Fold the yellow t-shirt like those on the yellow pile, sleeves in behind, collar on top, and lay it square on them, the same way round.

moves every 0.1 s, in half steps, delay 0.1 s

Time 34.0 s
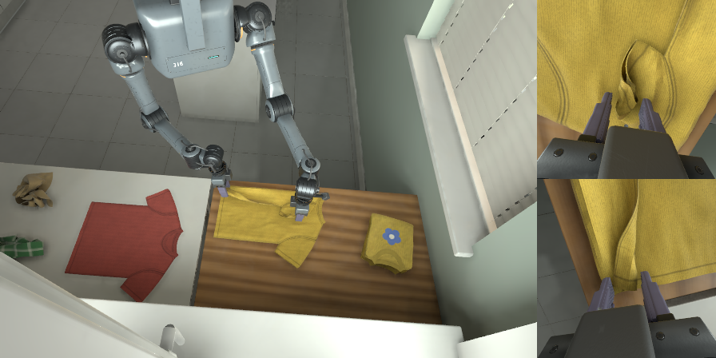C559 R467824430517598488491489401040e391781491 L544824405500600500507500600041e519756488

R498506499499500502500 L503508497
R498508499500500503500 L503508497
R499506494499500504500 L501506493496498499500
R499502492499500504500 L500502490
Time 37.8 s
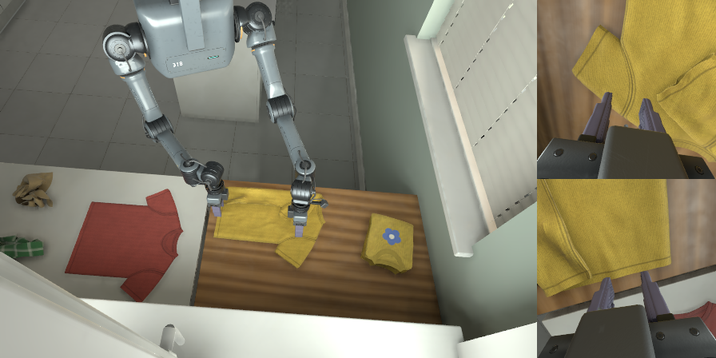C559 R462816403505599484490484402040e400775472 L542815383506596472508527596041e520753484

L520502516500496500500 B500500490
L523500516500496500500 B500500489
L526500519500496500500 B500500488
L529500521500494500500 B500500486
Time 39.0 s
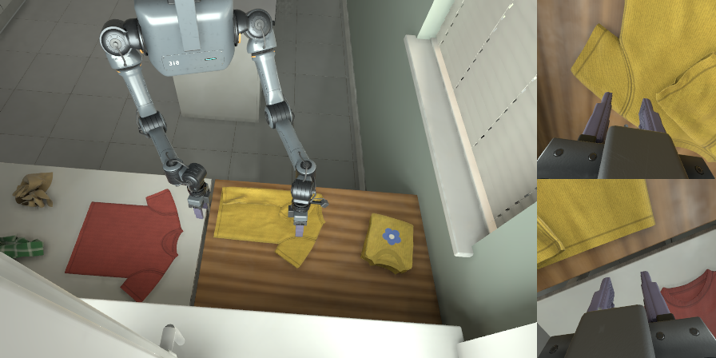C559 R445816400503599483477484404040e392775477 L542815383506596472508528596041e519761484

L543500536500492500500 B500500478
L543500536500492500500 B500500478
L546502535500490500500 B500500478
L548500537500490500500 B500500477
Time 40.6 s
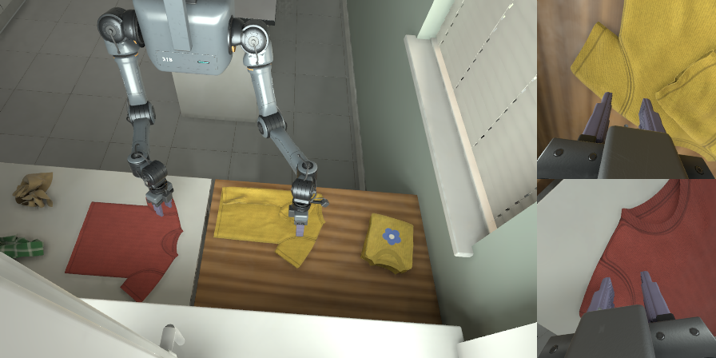C559 R407816401498599483451484414040e379775491 L543815383506596472508528596041e512772480

L546500538500490500500 B500500476
L548500537500490500500 B500500477
L546500535501492498500 B500500478
L545500534501492498500 B500500478
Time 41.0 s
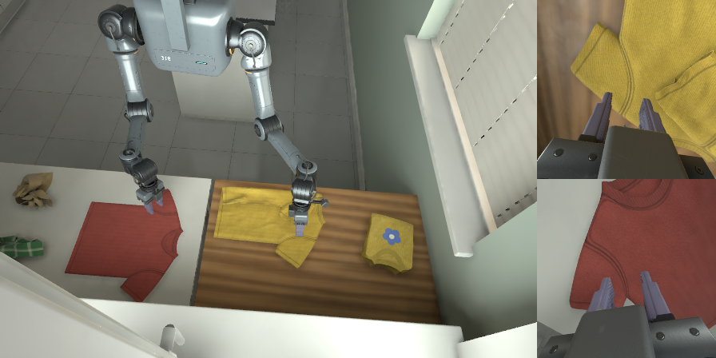C559 R398816404497599483445484418040e376775495 L543816383506596472507528596041e509773479

L543500533500492500500 B500500478
L542502534500492500500 B500500479
L540500533500492500500 B500500480
L539500532500492500500 B500500481
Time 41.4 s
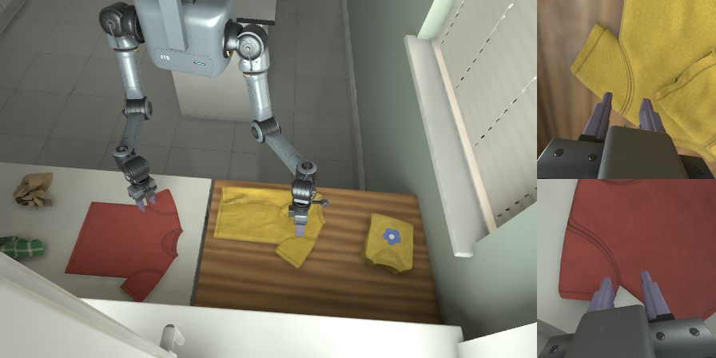C559 R390816406496599483439484422040e374775498 L543816383506596472508528596041e506775477

L537500528500492500500 B500500482
L535500526500492500500 B500500483
L534500525500492500500 B500500483
L532500527500494500500 B500500484
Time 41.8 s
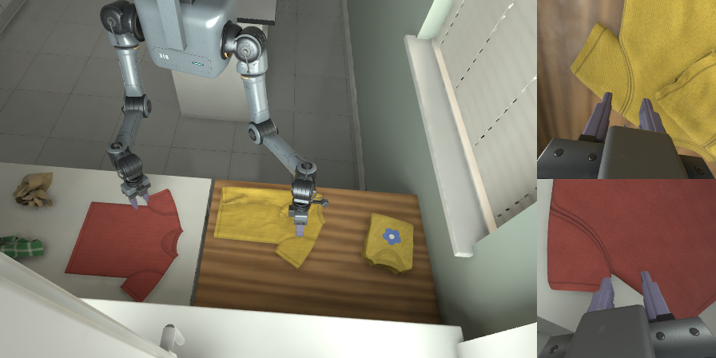C559 R383816409495599484435484425040e372775502 L543815383506596472508528596041e503776475

L529500524500494500500 B500500485
L528500520500494500500 B500500487
L526500519501496498500 B500500488
L524500517501496498500 B500500489
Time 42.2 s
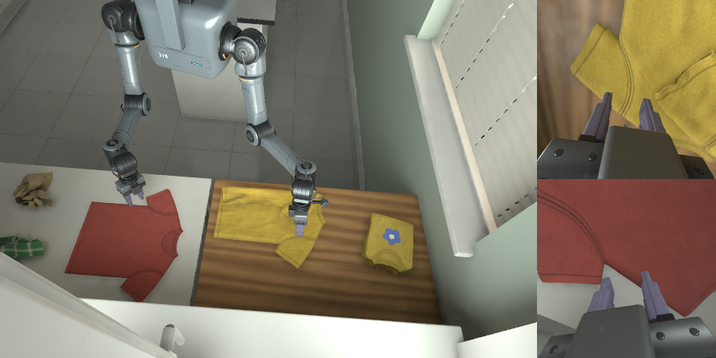C559 R378816411494599484432484428040e371775504 L543816383506596471507528596041e501776473

L520500516500496500500 B500500490
L517500514500496500500 B500500491
L514500511 B500500492
L515500510500498500500 B500500493
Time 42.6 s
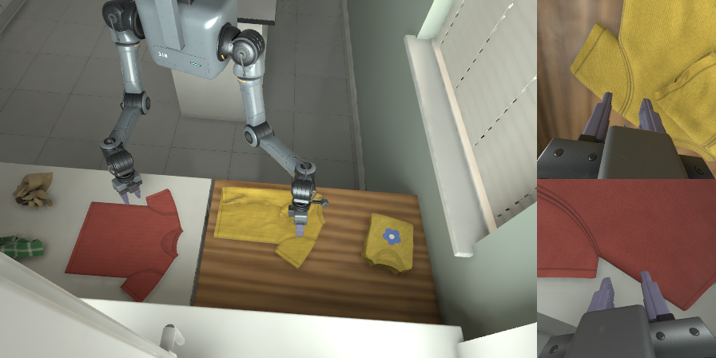C559 R374816413494599484430484430040e370775506 L543816383506596472508528596041e499776472

L512500507500498500500 B500500495
L508500506500498500500 B500500496
L505500504
L503500503 B500500499
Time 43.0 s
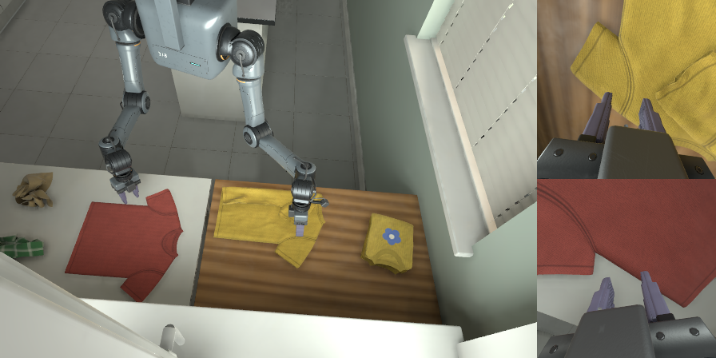C559 R373816413494599484429484432040e370775507 L543815383506596472508528596041e498777471

hold
hold
hold
L497500487503500500500
L496500473506500502500
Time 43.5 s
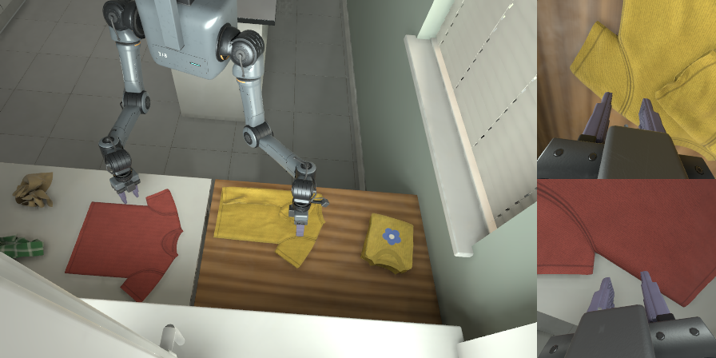C559 R372816413494599484429484432040e370775507 L543815383506596472508528596041e498777471

L494500457510500503500
L490502446513500503497
L490504446515500504500
L491506451515500504500
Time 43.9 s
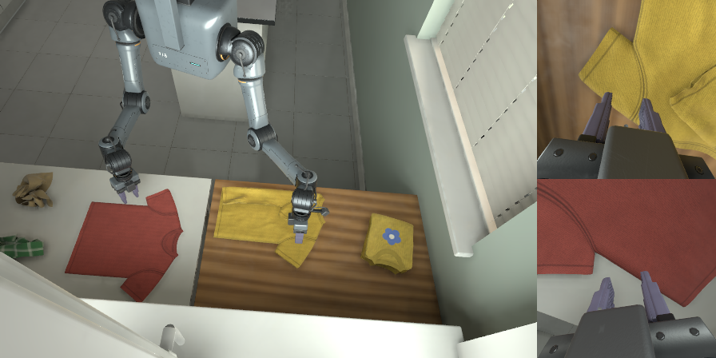C559 R372816413494599484429484432040e370775507 L541816375504598479508521598041e503772463

L491508457513500503500
L493510461513500503500
L495510468513500503500
L497510472513500503500
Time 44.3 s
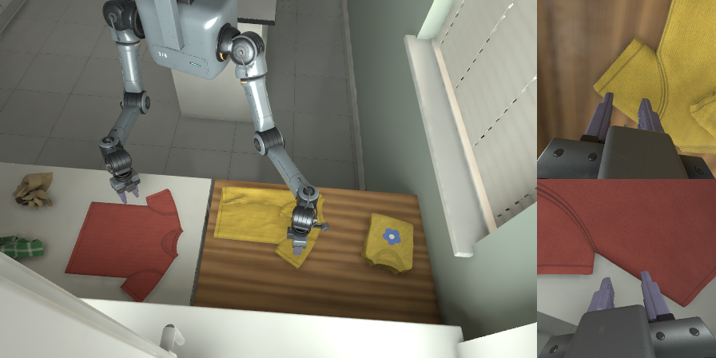C559 R372816413494599484429484432040e370775507 L540818365501599490507510599038e510764452

L498514477510500503500
L498520480507500501500
L498526483
L500530487503500500500
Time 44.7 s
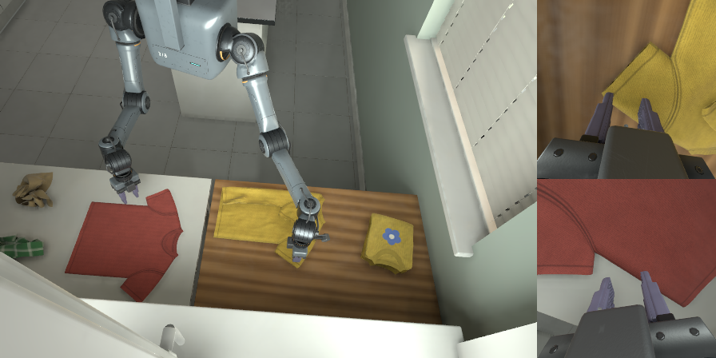C559 R373816413494599484429484432040e370775507 L539821360500600498507502600038e514755444

L499526492
L499516494
L500510497
L500504500
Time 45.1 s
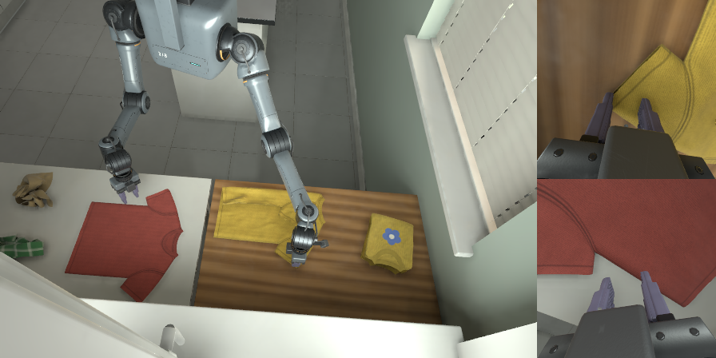C559 R373816413494599484429484432040e370775507 L539826358500600500507500600038e515751440

hold
hold
hold
L500502503
L501504506
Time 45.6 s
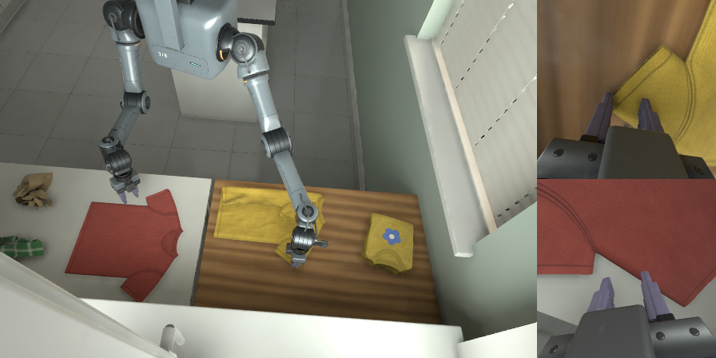C559 R372816413494599484429484432040e370775507 L539827358500600500507500600038e515751440

L501506506
L500506503
L500506500
L500506497501500498497
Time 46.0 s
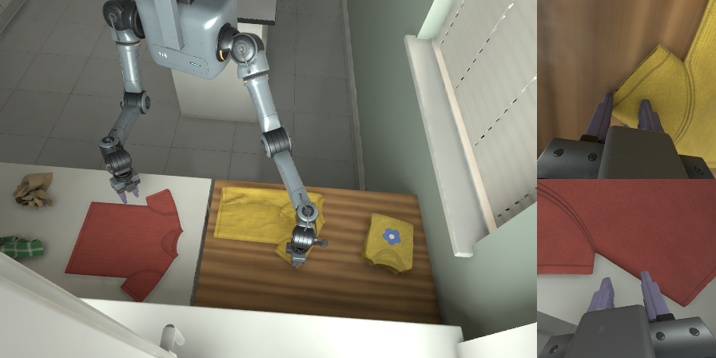C559 R372816413494599484429484432040e370775507 L539828359500600500507500600038e515752441

L500506500501500498508
L500508500
hold
hold
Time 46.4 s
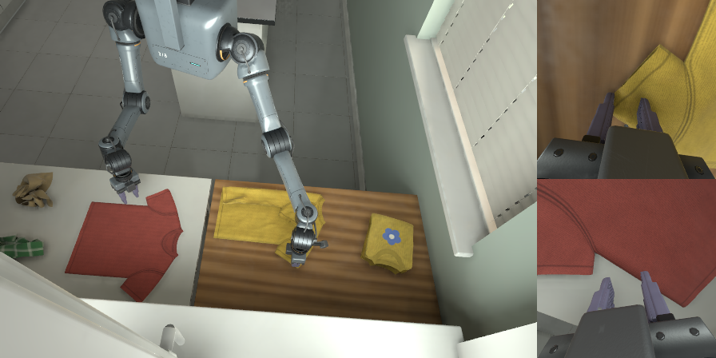C559 R373816413494599484429484432040e370775507 L539829358500600500507500600035e516751440

hold
L499506504500500500493
L498506506
L499508507500500500490
L498508509
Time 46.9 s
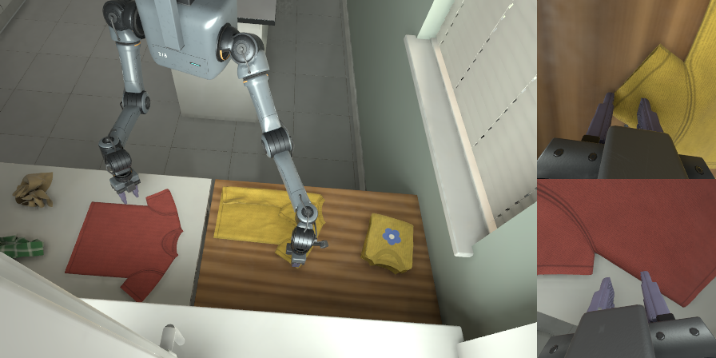C559 R372816413494599484429484432040e370775507 L539829358500600500507500600036e516751440

L498508512
L498508512502500501490
L498508512502500501490
L498508512501500498496
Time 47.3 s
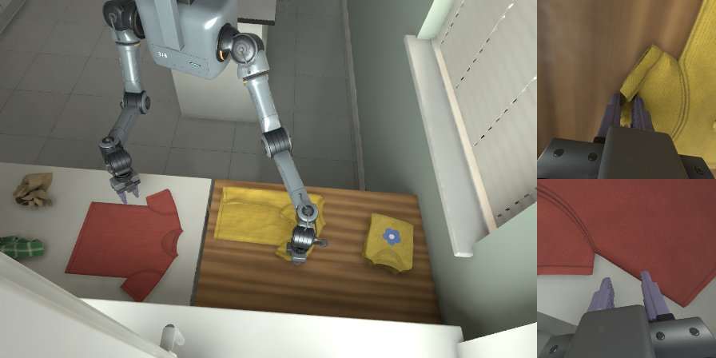C559 R373816413494599484429484432040e370775507 L540829359500600499507501600016e516752442

L498508512501500498492
L497508513502500501494
L498508512
L498506512
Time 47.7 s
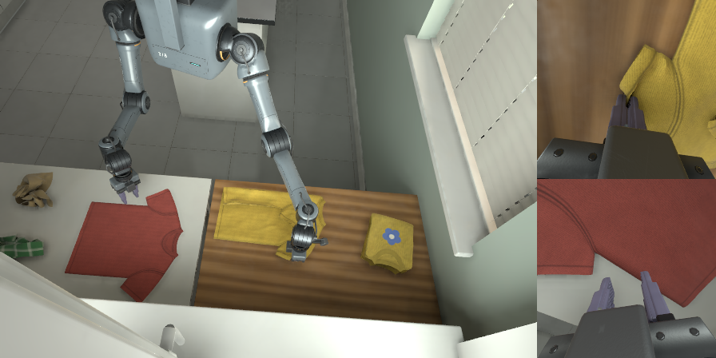C559 R373816413494599484429484432040e370775507 L540829360500600499507501600005e515754443

hold
L498508506
L499510504
hold
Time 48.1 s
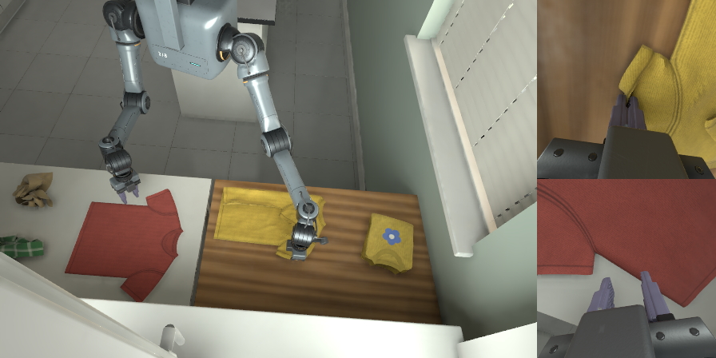C559 R373816413494599484429484432040e370775507 L540829361500600499507501600005e515755444

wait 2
L498508506
L498504506
L499498507498500499500
L498490509494500498500
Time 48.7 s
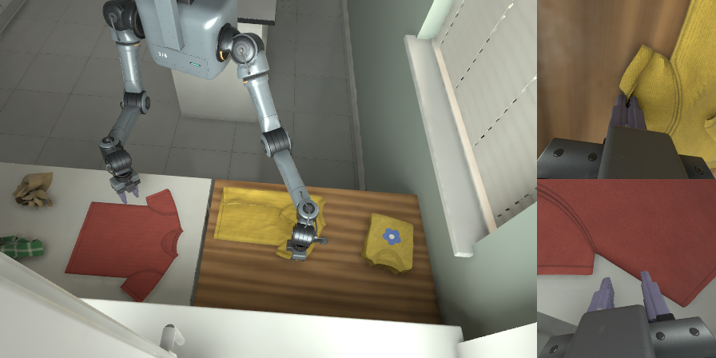C559 R373816413494599484429484432040e370775507 L540828361500600500507500600005e515755444

L498478512493500496500
L500472513490500497500
L503472515490500497500
L502476520490500497500
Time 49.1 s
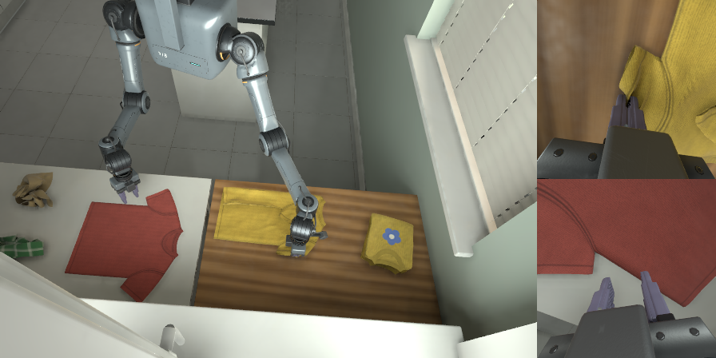C559 R372816413494599484429484432040e370775507 L539824364502600494507506600005e513761450

L501478521490500497500
L501480524490500497500
L501482527490500497500
L500484526491500498500
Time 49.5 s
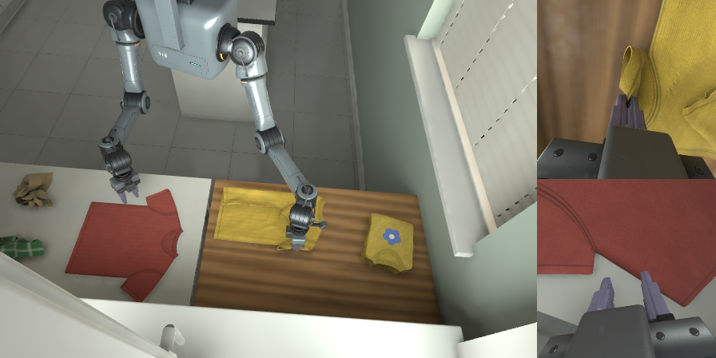C559 R372816413494599484429484432040e370775507 L540819368505599486507514599005e509767457

L501490521494500498500
L501494511
hold
L500498500
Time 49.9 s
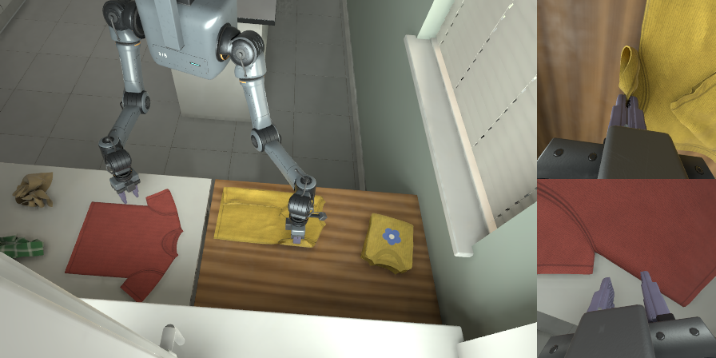C559 R372816414494599484429484432040e370775507 L540817373506598481507519598005e506771462

L500500500
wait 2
L498500499
L497500497 B500500501
L494500495 B500500503
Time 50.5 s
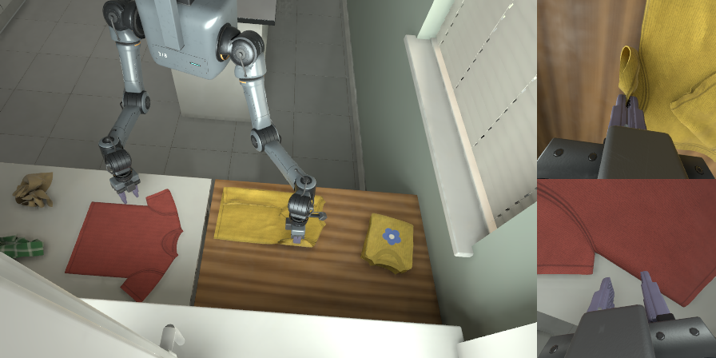C559 R373816413494599484429484432040e370775507 L540816373506598481508518598005e506771462

L491500492498502499500 B500500505
L489500491 B500500506
L485500490500504500500 B500500507
L480500486 B500500508
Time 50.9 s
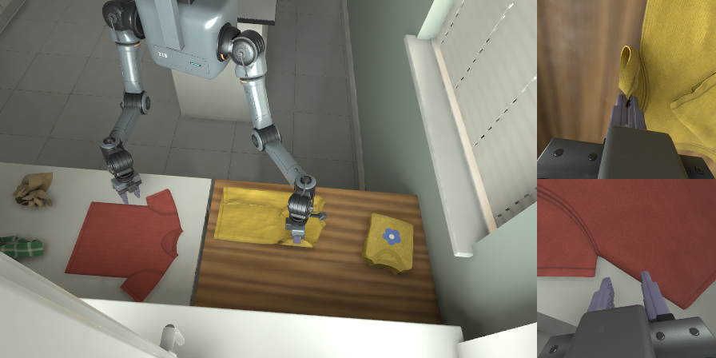C559 R374816413494599484430484430040e370775507 L540816373507598481507519598005e507771463

L477500484499504502500 B500500510
L477500484499504502500 B500500511
L473500483500506500500 B500500512
L470500480500506500500 B500500514
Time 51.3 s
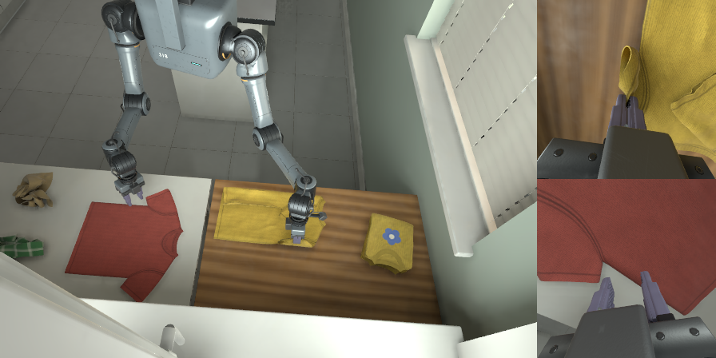C559 R378816411494599484432484428040e371775505 L540816373506598480507519598005e508770464

L467500478500506500500 B500500515
L465500476500506500500 B500500516
L462500474500506500500 B500500517
L459500474500508500500 B500500518
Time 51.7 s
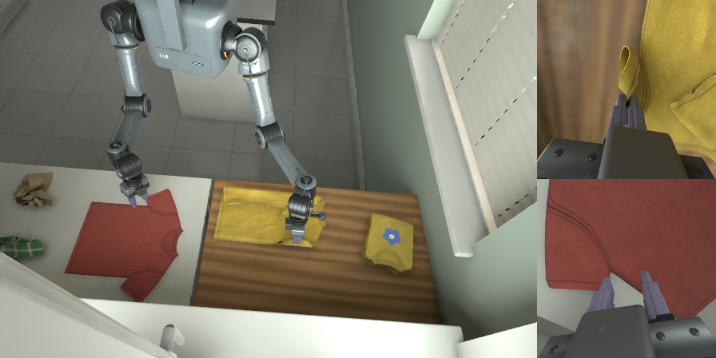C559 R384816408495599484435484425040e372775502 L540816373506598481508519598005e510769465

L458500473500508500500 B500500519
L456500472500508500500 B500500520
L454500470499508502500 B500500521
L453498469499508502500 B500500521
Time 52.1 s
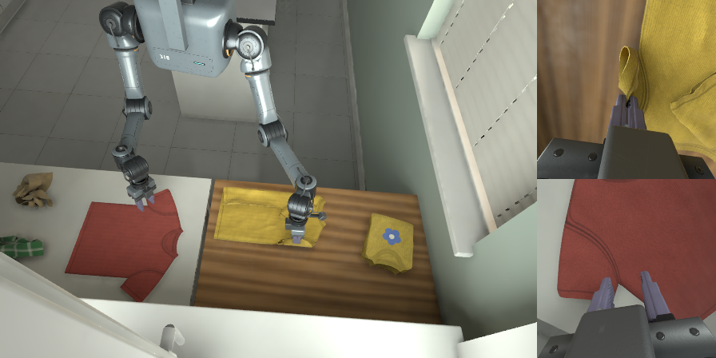C559 R391816406496599483440484421040e374775499 L540817373507598481508519598005e512768466

L451500468500510500500 B500500522
L450500467500510500500 B500500523
L448500465500508500500 B500500523
L448500465500510500500 B500500523
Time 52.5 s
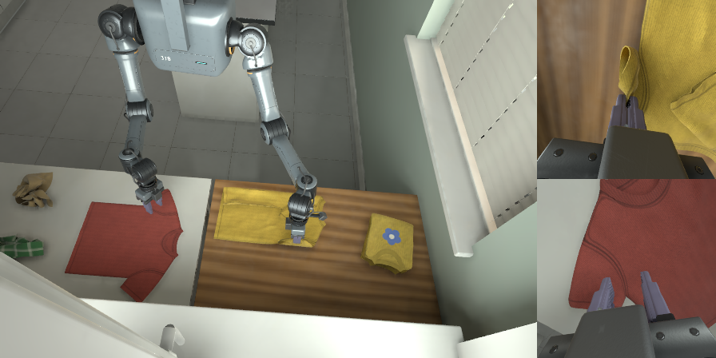C559 R400816403497599483446484418040e376775495 L540816373506598480508519598005e515766467

L447500464500510500500 B500500524
L445500466500510500500 B500500524
L445500466499510502500 B500500524
L445500466499510502500 B500500525
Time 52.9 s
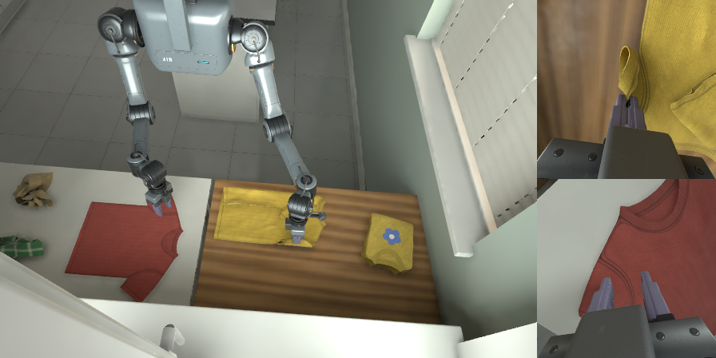C559 R409816401498599483452484414040e379775491 L540817373506598481508519598005e517763468

L447500464500510500500 B500500525
L447500464500510500500 B500500524
L445500466500510500500 B500500524
L445500466500508500500 B500500524
